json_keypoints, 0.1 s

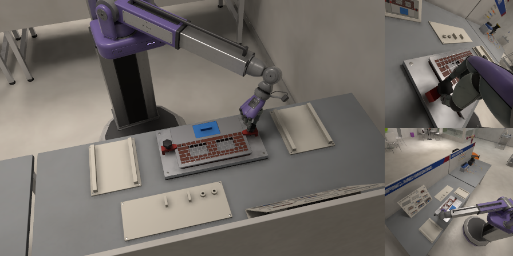R 703 365 87, 0 0 -100, 34 -94 1, 11, tips 11 25 122, 17 68 123, 7 33 70, -8 29 64, -17 31 56. Base. Camera 1583 -180 1283, -62 20 -76, 36 93 -4
{"arm": {"points": [702.5, 366.0, 206.7, 697.7, 379.9, 86.6, 708.3, 351.0, 86.8], "thumb": [10.8, 24.7, 121.8], "index": [16.8, 68.0, 123.1], "middle": [6.8, 32.7, 70.2], "ring": [-8.0, 28.5, 64.1], "little": [-17.1, 31.4, 56.3]}, "base": [0.0, 0.0, 0.000]}

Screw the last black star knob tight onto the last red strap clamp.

{"arm": {"points": [701.9, 366.2, 206.6, 699.0, 375.9, 86.7, 706.1, 357.2, 86.6], "thumb": [14.8, 30.7, 120.8], "index": [17.8, 62.0, 122.1], "middle": [6.8, 32.8, 70.1], "ring": [-8.1, 28.6, 62.6], "little": [-16.4, 30.6, 57.8]}, "base": [0.1, 0.0, 0.000]}
